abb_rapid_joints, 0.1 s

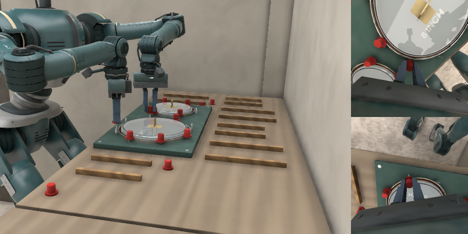R joints 82 30 -82 118 -95 97 50, 358 -68 64, 0 0 -100, -61 79 0, 16. L joints 102 34 -104 117 -85 79 29, 379 97 62, 0 0 -100, -79 -61 0, 17. Torso joints 280. Base. Camera 988 -949 372, -42 86 -27, 89 45 3
T_ROB_R: MoveAbsJ [81.5,29.8,-81.6,118.5,-94.7,96.9,50.2], vmax, fine, tool0;
T_ROB_R: g_MoveTo 16.1;
T_ROB_L: MoveAbsJ [101.6,33.8,-103.9,116.8,-84.9,79.2,28.9], vmax, fine, tool0;
T_ROB_L: g_MoveTo 16.8;
Set_torso [280.1];
Set_base [0.0,0.0,0.0];

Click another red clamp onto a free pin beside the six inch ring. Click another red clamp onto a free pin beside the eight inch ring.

T_ROB_R: MoveAbsJ [81.3,29.9,-81.8,118.5,-95.0,96.7,50.1], vmax, fine, tool0;
T_ROB_R: g_MoveTo 0.0;
T_ROB_L: MoveAbsJ [101.4,33.7,-104.0,116.8,-85.1,79.0,29.0], vmax, fine, tool0;
T_ROB_L: g_MoveTo 0.0;
